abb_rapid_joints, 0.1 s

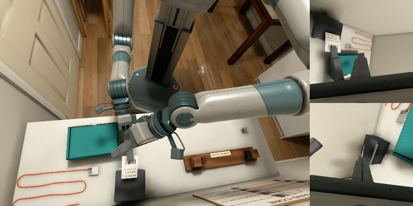R joints 16 -2 -19 97 -164 48 78, 730 8 149, 79 45 -41, -36 -20 -91, 0. L joints 92 24 -111 95 -122 32 136, 742 -34 267, 49 -51 -71, 49 -51 71, 0. Torso joints 847. Base. Camera 780 21 782, -43 2 -90, -27 95 15
T_ROB_R: MoveAbsJ [15.8,-1.7,-18.6,97.2,-164.2,47.6,77.8], vmax, fine, tool0;
T_ROB_R: g_MoveTo 0.3;
T_ROB_L: MoveAbsJ [92.5,23.9,-111.0,94.7,-122.5,31.6,136.3], vmax, fine, tool0;
T_ROB_L: g_MoveTo 0.0;
Set_torso [846.5];
Set_base [0.0,0.0,0.0];

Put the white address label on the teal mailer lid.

T_ROB_R: MoveAbsJ [15.7,-1.7,-18.6,97.3,-164.2,47.6,77.8], vmax, fine, tool0;
T_ROB_R: g_MoveTo 0.0;
Set_base [-0.2,0.0,0.0];
